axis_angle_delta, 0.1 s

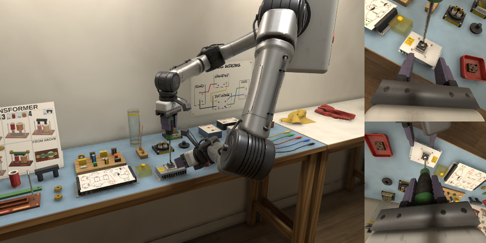R 433 144 1033, 0 0 -100, 18 98 0, 29. L 367 159 901, 80 -29 -53, -34 -94 0, 47. Base. Camera -58 1043 1398, 41 -85 -32, -90 -43 -2

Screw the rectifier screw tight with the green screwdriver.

right position: 0.0 -0.1 0.1; rotation: 0.00 0.00 1.00 26.4; gripper: 0.0
left position: 0.0 0.0 0.0
base: 0.0 0.0 0.0
